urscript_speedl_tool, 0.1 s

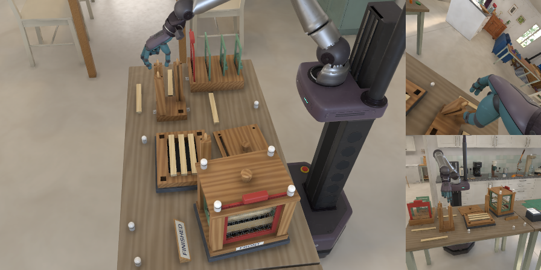R -171 814 1165, 1 100 0, -99 1 -11, 48, tips 15 15 125, 24 78 126, 6 78 125, -10 40 66, -21 39 60. Base. Camera 1915, 0 72 70, 100 0 0

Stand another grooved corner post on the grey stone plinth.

speedl(in_tool([0.000, 0.002, 0.031, 0.00, 0.00, 0.00]), a=5)
rq_move(126)
set_thumb([0.000, 0.000, 0.000])
set_index([0.000, 0.000, 0.000])
set_middle([0.000, 0.000, 0.000])
set_ring([0.000, 0.000, 0.000])
set_little([0.000, 0.000, 0.000])
set_base([0.000, 0.000, 0.00])
